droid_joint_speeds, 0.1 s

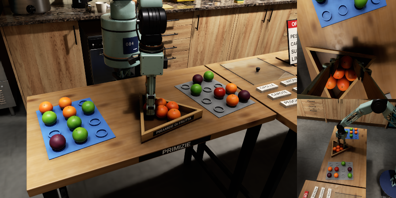R joints 21 55 83 0 42 -81, 875 -332 54, 0 0 -100, -87 50 0, 60. Torso joints 149. Base. Camera 1545 -789 591, -70 47 -53, 55 84 2

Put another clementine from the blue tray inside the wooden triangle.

[0.08, -0.17, 0.01, 0.00, 0.16, -0.08, 0.62, 0.000, 0.000, 0.000, 0.00]
